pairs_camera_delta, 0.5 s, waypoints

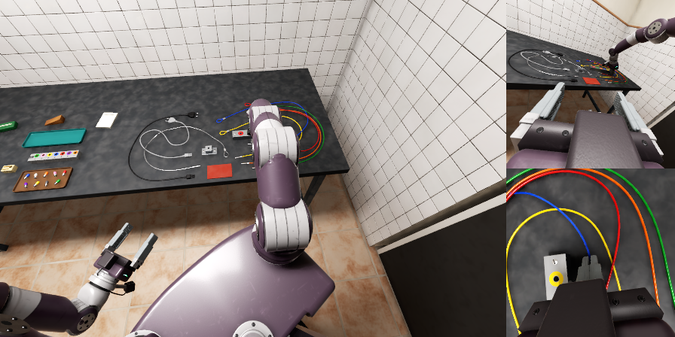R 128 -134 1032, 52 39 76, 15 83 -53, 3. L -343 197 650, 38 -74 56, 91 20 -36, 94. Camera 814, 0 -54 -84

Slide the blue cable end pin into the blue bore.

R: position x=+0 y=+1 z=+2 rotation rx=+0.0 ry=+0.0 rz=+0.0 grip=+19 | L: position x=+0 y=+0 z=+0
